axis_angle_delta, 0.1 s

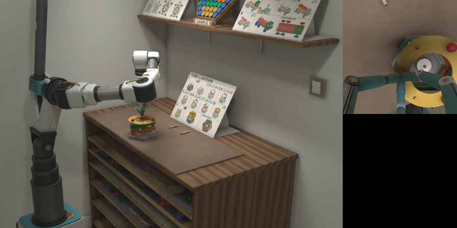R 485 -214 128, 1 0 -100, -90 -44 -1, 0, tips 0 -4 198, 6 4 198, -4 4 199. Base. Camera -820 -2055 863, 60 73 -32, 77 -63 0

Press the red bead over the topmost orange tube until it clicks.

position: 0.1 -0.1 -0.5; rotation: -0.21 0.97 0.08 0.5; thumb: 0.0 0.8 -0.3; index: -0.9 -0.5 -0.2; middle: 1.0 -0.7 -0.4
base: 0.0 0.0 0.0
